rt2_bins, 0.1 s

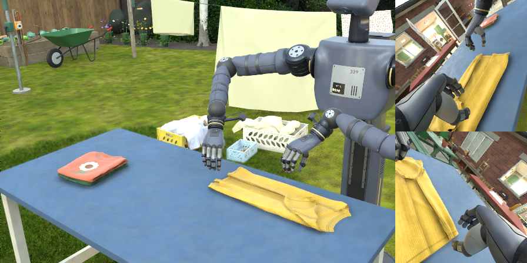R 506 -304 81, 14 9 -99, 82 55 17, 37, tips 15 21 124, 21 73 125, 4 72 125, -13 73 122, -28 75 109. L 389 -53 97, 16 -9 -98, -84 51 -19, 37, tips 15 -21 124, 21 -73 125, 4 -73 125, -12 -73 121, -27 -75 109. Base. Camera 1638 676 785, -68 -64 -35, -68 74 -4

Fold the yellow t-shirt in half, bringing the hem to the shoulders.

0 130 128 129 127 128 140 158 128 128 128 128 128 128 128 128 128 128 128 128 128 128 128 128 118 128 129 130 118 158 128 128 128 128 128 128 128 128 128 128 128 128 128 128 128 128 128 128
